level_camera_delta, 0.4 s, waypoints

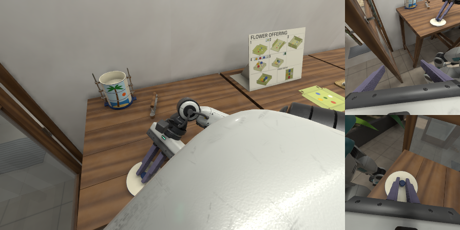R -94 463 183, -54 71 -46, -65 0 76, 21. L -384 384 -243, -7 71 70, 100 0 9, 128. Base. Head -50 45. Camera 1298, 0 71 70, 100 0 0

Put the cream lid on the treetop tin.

R479445544500518500479 L500500501500500500500 B500500500 E500500
